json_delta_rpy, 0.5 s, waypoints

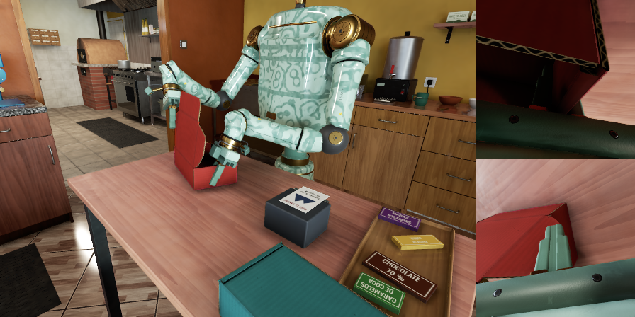R 500 -156 152, 16 41 -90, -4 -91 -42, 0. L 462 118 26, 45 -2 -89, 4 100 0, 9. Base. Camera 788 832 414, -47 -80 -37, -86 50 2

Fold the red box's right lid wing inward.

{"right": {"position": {"x": -27.5, "y": 38.4, "z": -0.8}, "rotation": {"roll": 0.1, "pitch": 0.2, "yaw": 0.2}}, "left": {"position": {"x": 0.2, "y": 0.2, "z": -3.6}, "rotation": {"roll": -0.1, "pitch": -1.0, "yaw": 0.7}, "grip": 0.00}, "base": {"forward": 0.1, "left": 0.2, "turn_left": 0.0}}
